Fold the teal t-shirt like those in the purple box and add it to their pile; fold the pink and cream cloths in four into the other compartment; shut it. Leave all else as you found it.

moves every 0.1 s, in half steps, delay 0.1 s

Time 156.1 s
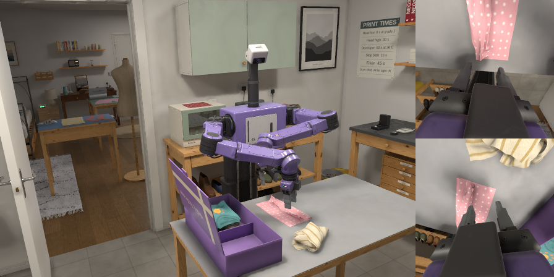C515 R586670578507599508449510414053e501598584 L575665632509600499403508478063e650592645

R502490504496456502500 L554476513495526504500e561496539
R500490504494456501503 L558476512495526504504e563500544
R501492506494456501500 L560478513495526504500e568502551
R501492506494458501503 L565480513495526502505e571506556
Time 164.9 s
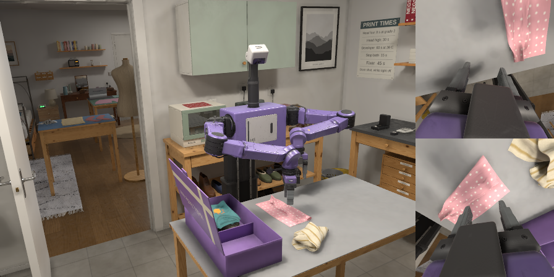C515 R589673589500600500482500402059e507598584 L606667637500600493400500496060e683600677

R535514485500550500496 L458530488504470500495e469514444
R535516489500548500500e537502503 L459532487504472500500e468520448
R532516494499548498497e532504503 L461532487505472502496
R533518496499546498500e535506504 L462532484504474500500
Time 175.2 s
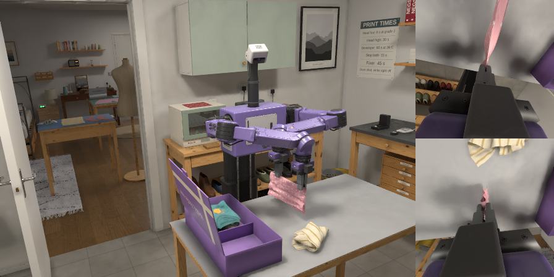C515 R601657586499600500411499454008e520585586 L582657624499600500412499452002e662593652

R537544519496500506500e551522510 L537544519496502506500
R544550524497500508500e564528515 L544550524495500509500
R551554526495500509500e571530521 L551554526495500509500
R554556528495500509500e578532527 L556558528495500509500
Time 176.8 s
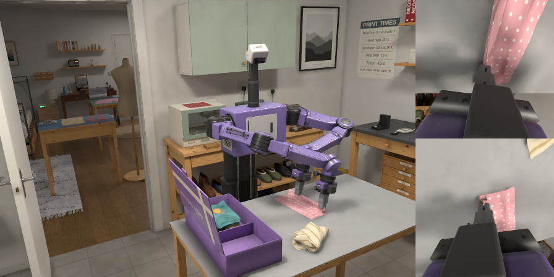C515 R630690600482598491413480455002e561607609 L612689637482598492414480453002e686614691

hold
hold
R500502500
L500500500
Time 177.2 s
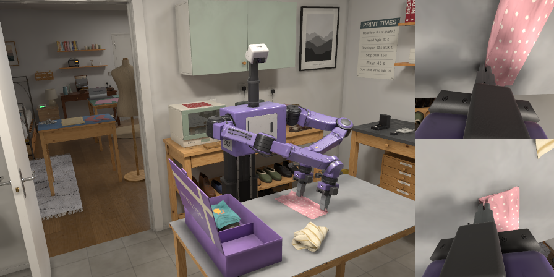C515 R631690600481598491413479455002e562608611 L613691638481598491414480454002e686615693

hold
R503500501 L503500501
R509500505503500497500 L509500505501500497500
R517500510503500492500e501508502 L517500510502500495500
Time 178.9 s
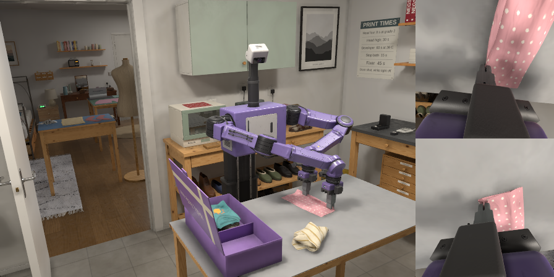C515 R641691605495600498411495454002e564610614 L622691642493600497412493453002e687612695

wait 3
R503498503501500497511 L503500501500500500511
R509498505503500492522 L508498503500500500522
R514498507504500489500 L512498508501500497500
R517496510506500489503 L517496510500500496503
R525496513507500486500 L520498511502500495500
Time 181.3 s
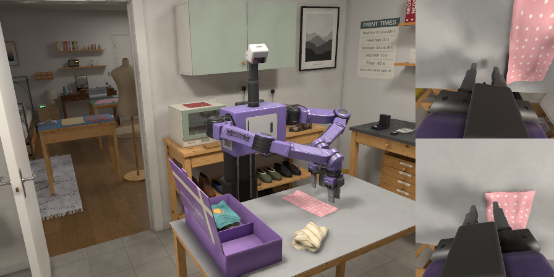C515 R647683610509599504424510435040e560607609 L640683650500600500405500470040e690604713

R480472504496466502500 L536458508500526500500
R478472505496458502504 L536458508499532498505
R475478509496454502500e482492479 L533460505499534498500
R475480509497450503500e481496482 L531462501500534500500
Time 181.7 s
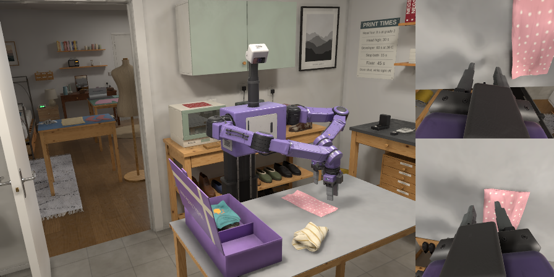C515 R644679611508600504439508421044e558604605 L646676651500600500401500485045e690601720

R474482510497450503500 L530462500500534500500
R471482509497450503505 L530464498500534500504
R468482512496450502500 L529464496500534500500
R466482513496450502500 L527464497500534500500
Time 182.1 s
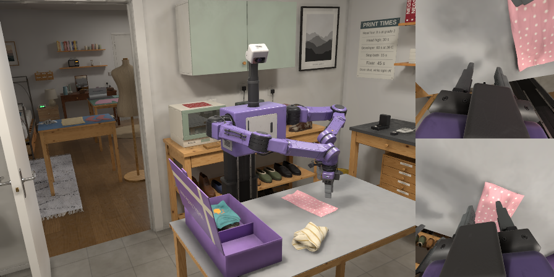C515 R640676612505600504459506409049e555603602 L650671650500600500400500502049e689600724

R465484515496452502500e475496478 L526466495500534500500
R464486514496452502504 L525466493500534500504
R463488516497452503500 L524468489500532500500
R462490517497450503500 L523468488502532499503
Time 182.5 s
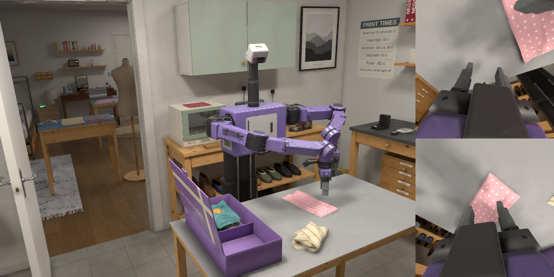C515 R634673615504600503488503401053e551602599 L655665649499600500403500522053e689598725

R458490519497450503500 L523470488502534499500
R456490519496450502505e473498479 L522472486500534500500
R454492520496452502500e471498480 L519474485500534500500
R454494520496452502500e472502482 L518474481499534498504e502502490
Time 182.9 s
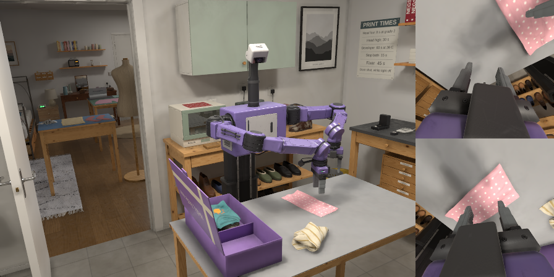C515 R627672618502600501516501401058e547601596 L658660647499600500408499540056e689598725

R452496521497452503500e470502481 L517476479499534498500
R452498521497454503500 L515478480500532500500
R466498517499466503500 L511484484500522500500
R480498509
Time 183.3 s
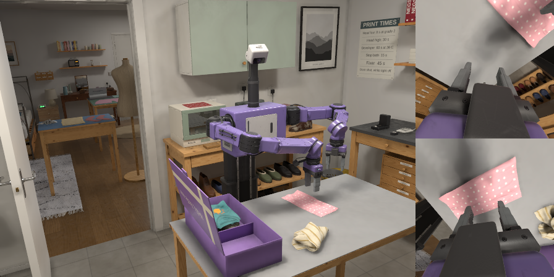C515 R620671621501600500539500408058e542601593 L661657644500600500416500555060e689598723

hold
L502500499500502500500
R500500500500498500500 L500500500
R500500500
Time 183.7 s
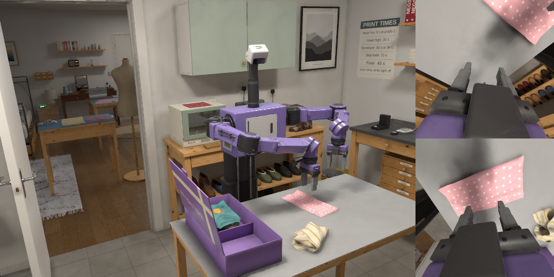C515 R619671622500600500543500410058e542601593 L661656643500600500418500557060e689598722

hold
R498504501
R501522502500498500500
R502544504500494500500
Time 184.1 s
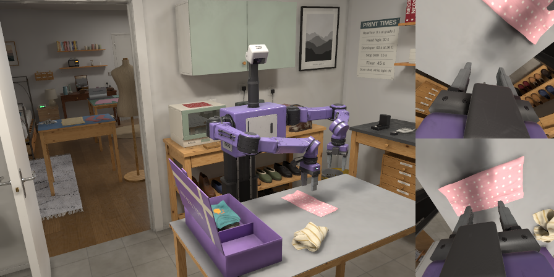C515 R619672622500600500543500410058e542602593 L661656643500600500418500557060e689598722

R503560503500492500500e506538508
R502564504500490500500e507544510
R502560504500490500500e504540509
R502556504500490500497e504536509
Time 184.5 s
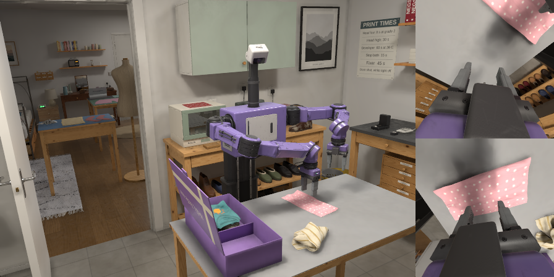C515 R620680622500600500547500412058e543608594 L661656643500600500418500557060e689598722

R501548502499490498500e503530507
R501544502499490498500e501526506
R500538500e503524507
R500532500500496500500e503520507
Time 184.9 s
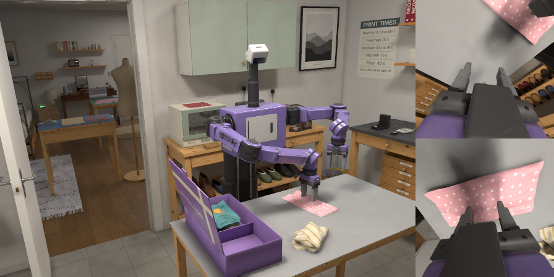C515 R620688623500600500552500414055e543612596 L661656644500600500418500557060e689598722

R501526502e503520507
R500522500
R500518500
R500514500
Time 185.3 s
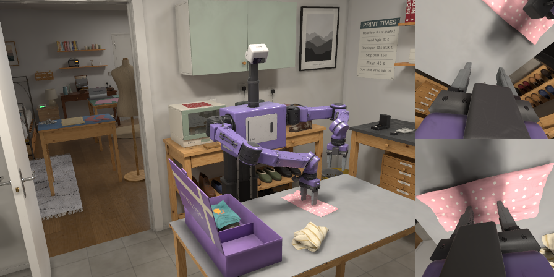C515 R620693623500600500553500415055e544615597 L661656644500600500418500557060e689598722

R498510501
hold
R498506501500500500495
hold
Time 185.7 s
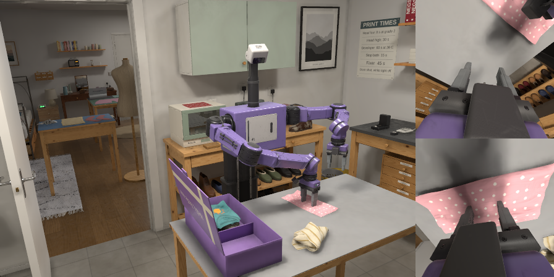C515 R620693623500600500553500415051e544615597 L661656644500600500418500557060e689598722

hold
hold
R500506500500500500494
hold
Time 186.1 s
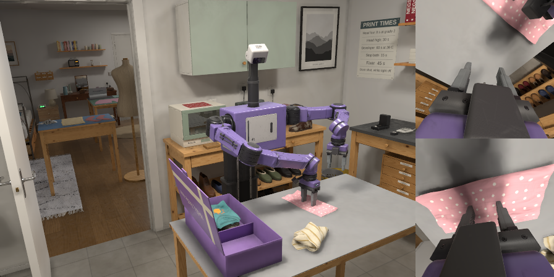C515 R620693623500600500553500415045e544615597 L661656644500600500418500557060e689598722

R499506498500500500495
hold
R499506498500500500495
hold
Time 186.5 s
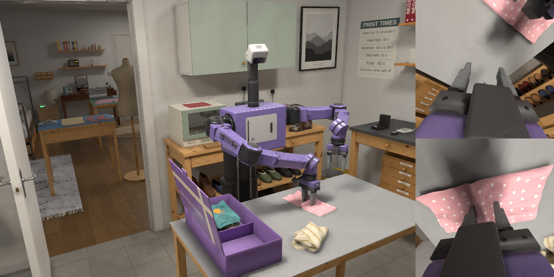C515 R620693623500600500553500415036e544615597 L661656644500600500418500557060e689598722

R499506498500500500494
hold
R499506498500500500495
hold
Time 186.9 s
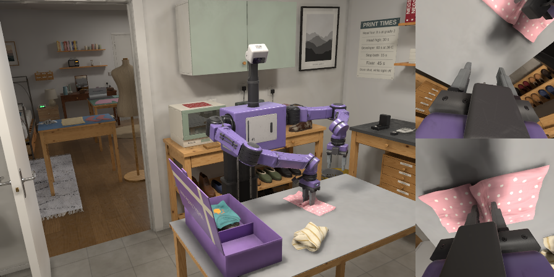C515 R620693623500600500553500415026e544615597 L661656644500600500418500557060e689598722

R500506500500500500494
hold
R500506500500500500495
hold
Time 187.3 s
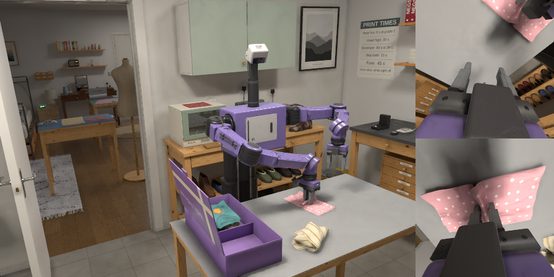C515 R620693623500600500553500415016e544615597 L661656644500600500418500557060e689598722

R499506498500500500492
R499506498500500500492
R497506499500500500495
hold
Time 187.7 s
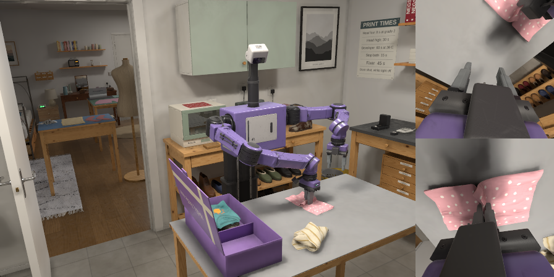C515 R620693623501600500553500415003e544615597 L661656644500600500418500557060e689598722

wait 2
R499496498
R497488499
R499476498
R497468499
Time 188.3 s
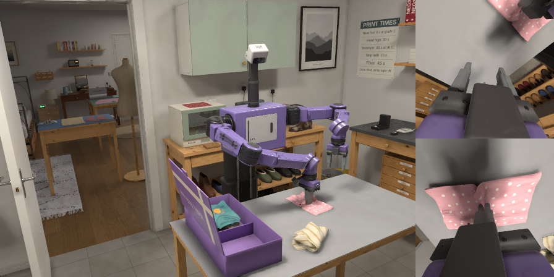C515 R620692623501600500553500415003e544614596 L661656643500600500418500557060e689598722

R499464498
R498460496e497480493
R497458497501504502500e494478492
R496456495e494478492
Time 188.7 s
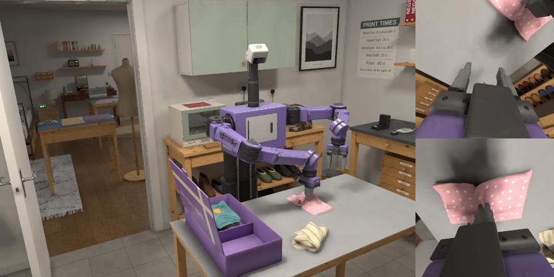C515 R620687622500600500553500415003e543610595 L661656644500600500418500557060e689598722

R495452494500506500500e494476492
R494450492500506500500
R493446490500508500500
R492444488500508500500
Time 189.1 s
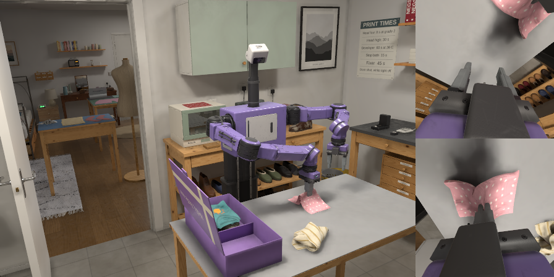C515 R619679621500600500550500414003e541606593 L661656643500600500418500557060e689597722

R491440484500508500500
R490436483500506500500e484464488
R487432482500506500500e484462488
R487430482501506502500e482464488
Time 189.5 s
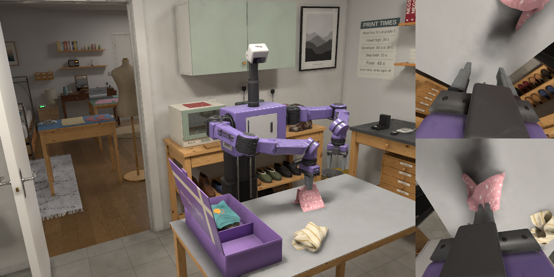C515 R618670619501600500547500412003e539600591 L661656644500600500418500557060e689598722

R487428480501508502500e481456491
R487430480e483460492
R489448485
R494470492500502500500
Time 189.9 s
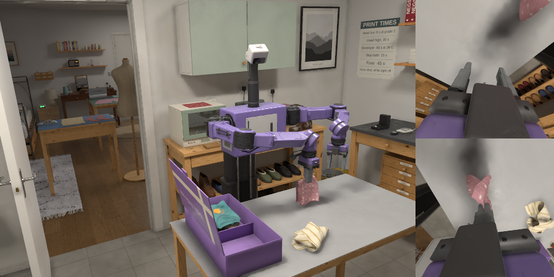C515 R616658616500600500544500410003e536594590 L661656643500600500418500557060e689597722

hold
hold
hold
hold
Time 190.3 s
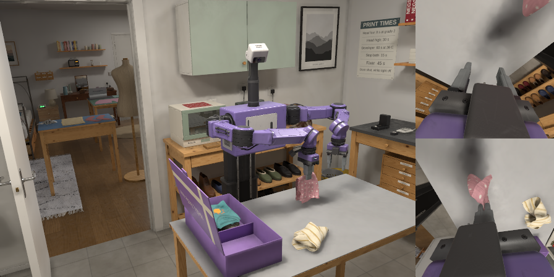C515 R615656615500600500543500410003e535593590 L661656643500600500418500557060e689597722

hold
hold
hold
hold
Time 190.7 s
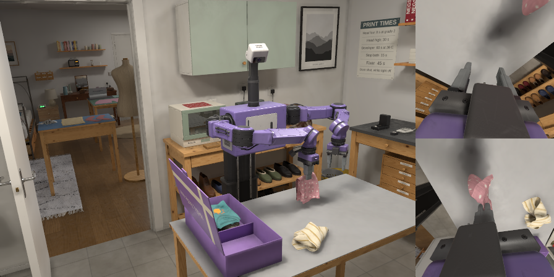C515 R615656615500600500543500410003e535593590 L661656643500600500418500557060e689597722

hold
hold
hold
hold
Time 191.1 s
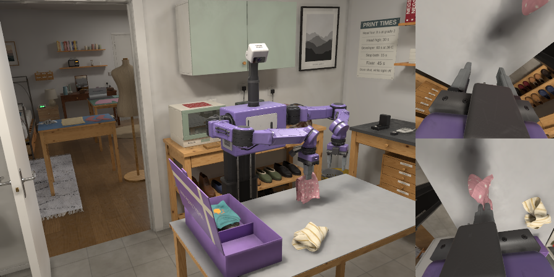C515 R615656615500600500543500410003e535593590 L661656643500600500418500557060e689597722

hold
hold
hold
hold
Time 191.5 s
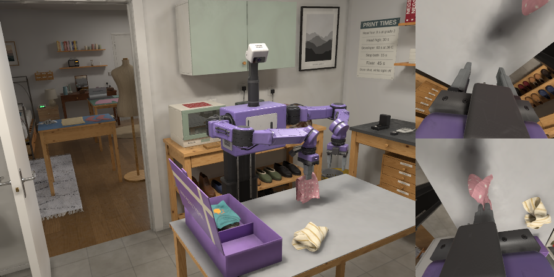C515 R615657615500600500543500410003e535593590 L661656643500600500418500557060e689597722

hold
hold
hold
hold
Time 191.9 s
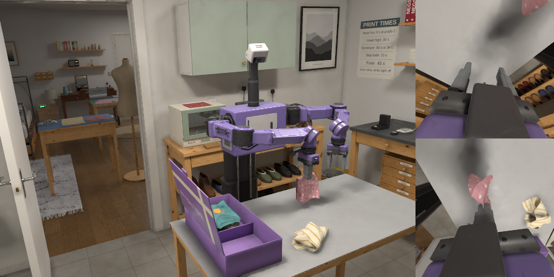C515 R615656615500600500543500410003e535593590 L661656643500600500418500557060e689597722

hold
hold
R490492483500512500500
R480484465500524500500
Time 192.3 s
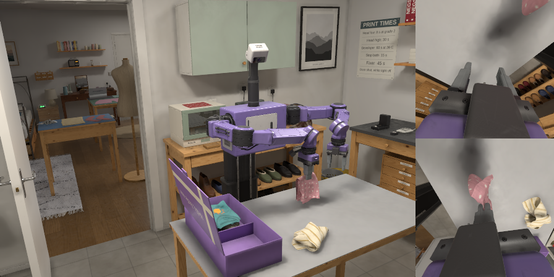C515 R615656615500600500542500409003e535593590 L661656644500600500418500557060e689597722

R474476450500532500500
R469474444500536500500
R467476440500536500500e459480487
R464478439500538500500e455484487
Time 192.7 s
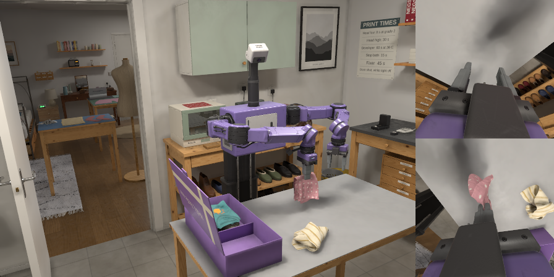C515 R610653607501600500525500403003e529589588 L661656643500600500418500557060e689597722

R464480439500538500500e453486488
R463480437501538502500e454486490
R461482436501536502500e452486491
R459484433500536500500e455488492
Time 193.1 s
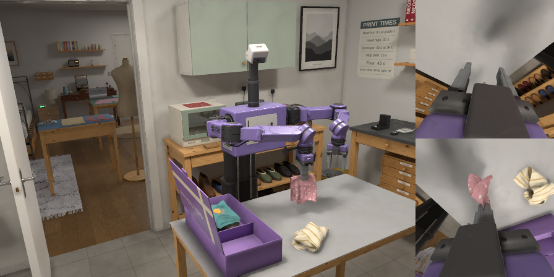C515 R605650597500600500505500400003e521587586 L661656644500600500418500557060e689598722

R459488433500536500500e453488492
R458490431498538501500e454490494
R458492429498540501500
R456494425498544501500
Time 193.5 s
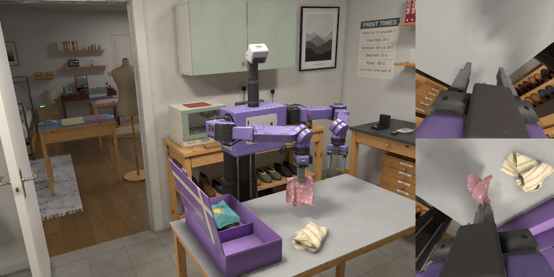C515 R598648586500600500484500401003e514585585 L661656644500600500418500557060e689598722

R454494422500546500500
R454494416500548500500e462496497
R451496414500548500500e460500498
R450496413500548500500e464502498
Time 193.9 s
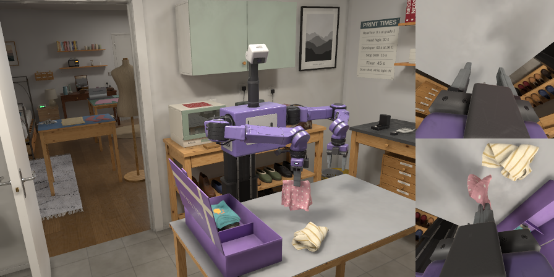C515 R590647574500600500460500408003e507584585 L661656643500600500418500557060e689598722

R448498412500548500500
R446498412500548500500
R445498415500548500500
R442496419500548500500e468500501
